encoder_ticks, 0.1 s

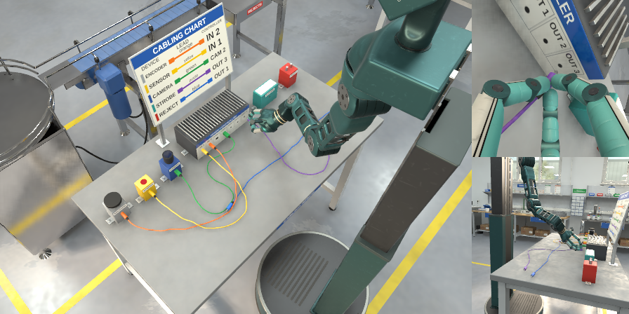R joints 41 13 64 44 -80 1, 518 -194 60, 78 -9 -62, 20 -90 39, 4, tips 0 -9 149, 9 5 154, -10 6 151. Torso joints 830. Base. Camera -76 696 1311, 35 -46 -82, -80 -61 0
2514,2199,2780,2554,1140,2058,4,0,-9,149,9,5,154,-10,6,151,830,0,0,2048

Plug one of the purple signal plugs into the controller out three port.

2508,2204,2775,2552,1144,2067,16,0,14,134,9,5,155,22,-13,123,830,0,0,2048
